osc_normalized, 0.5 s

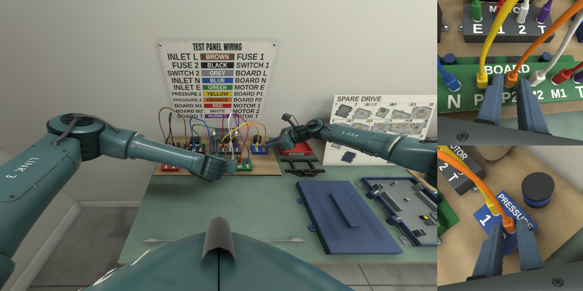R 607 -223 57, 35 62 -70, 87 -49 0, 17. L 502 -22 58, 68 -18 -71, -26 -97 0, 17. Base. Head 0 43. Camera 113 0 516, 73 0 -68, 0 -100 0

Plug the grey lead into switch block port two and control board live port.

[-0.146, -0.226, 0.338, -0.101, 0.028, 0.031, 0.70, -0.306, 0.081, 0.407, 0.084, 0.061, -0.062, 0.70, 0.000, 0.000, 0.000, 0.000, 0.000]
